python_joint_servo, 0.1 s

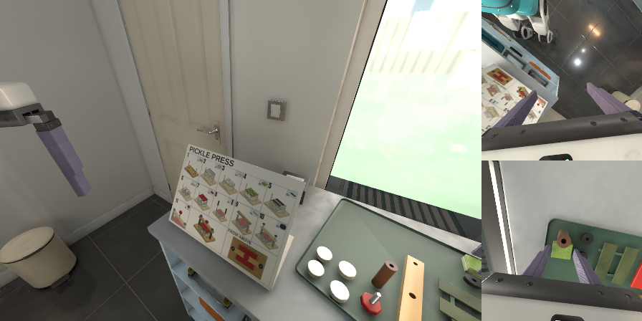R joints 96 69 -114 47 -76 78 106, 440 -663 41, 0 0 -100, -77 64 0, 59. L joints 150 65 -118 104 -60 111 -125, 360 354 333, 0 0 -100, -29 96 0, 128. Torso joints 388. Base. Camera 160 3 521, 86 3 -51, 3 -100 0
right.servo_j([1.672, 1.202, -1.989, 0.813, -1.319, 1.360, 1.842])
right.gripper.move(0.059)
left.servo_j([2.617, 1.128, -2.059, 1.812, -1.047, 1.931, -2.173])
left.gripper.move(0.128)
torso.move(0.388)
base.move(0.000, 0.000, 0.000)

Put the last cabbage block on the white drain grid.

right.servo_j([1.643, 1.195, -1.987, 0.806, -1.305, 1.336, 1.839])
